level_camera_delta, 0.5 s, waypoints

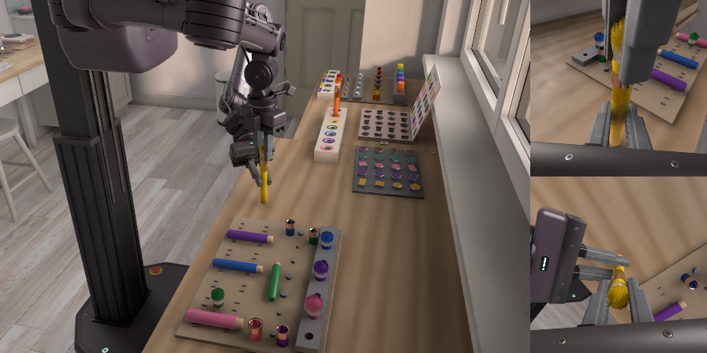R -5 545 1066, 2 100 0, 72 -1 -69, 20. L -6 621 1065, 33 41 -85, -93 0 -36, 15. Base. Camera 692, 0 50 87, 100 0 0

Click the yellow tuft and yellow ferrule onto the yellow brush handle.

R500498500500500500516 L500503501501500500485 B500500500
